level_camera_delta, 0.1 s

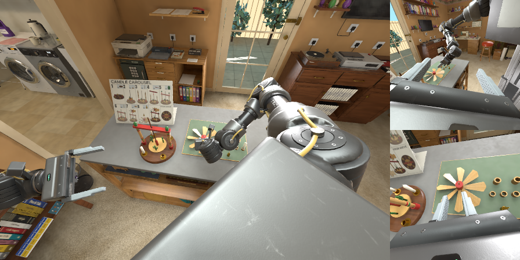R 49 611 447, -6 66 75, 100 1 7, 32. L -281 388 179, 95 7 31, 28 29 -92, 110. Base. Head -39 50. Camera 756, 0 76 64, 100 0 0

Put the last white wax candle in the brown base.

R560498506501516500500 L501500500 B500500500
